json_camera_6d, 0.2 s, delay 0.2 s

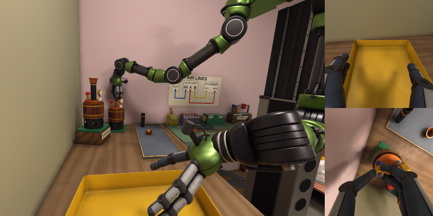R -318 -70 1096, -5 98 17, 72 16 -67, 7, tips 0 -13 145, 12 12 146, -12 8 146. L -10 156 326, -85 53 1, -9 -15 98, 126, tips 0 75 145, 12 -74 147, -12 -74 147. Base. Camera 361, 6 -98 -18
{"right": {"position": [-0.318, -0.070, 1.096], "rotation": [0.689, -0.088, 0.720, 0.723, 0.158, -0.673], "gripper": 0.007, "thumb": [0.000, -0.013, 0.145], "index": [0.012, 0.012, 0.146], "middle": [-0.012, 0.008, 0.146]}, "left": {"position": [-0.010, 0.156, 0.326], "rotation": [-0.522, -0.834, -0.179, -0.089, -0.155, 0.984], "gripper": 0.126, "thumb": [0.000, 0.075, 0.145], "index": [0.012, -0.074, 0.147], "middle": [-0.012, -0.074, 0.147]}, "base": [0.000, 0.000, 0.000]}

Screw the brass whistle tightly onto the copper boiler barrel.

{"right": {"position": [-0.316, -0.070, 1.098], "rotation": [0.991, 0.076, -0.110, -0.122, 0.169, -0.978], "gripper": 0.000, "thumb": [0.000, -0.008, 0.143], "index": [0.012, 0.008, 0.144], "middle": [-0.012, 0.003, 0.144]}, "left": {"position": [-0.011, 0.156, 0.326], "rotation": [-0.523, -0.833, -0.179, -0.089, -0.155, 0.984], "gripper": 0.126, "thumb": [0.000, 0.075, 0.145], "index": [0.012, -0.074, 0.147], "middle": [-0.012, -0.074, 0.147]}, "base": [0.000, 0.000, 0.000]}
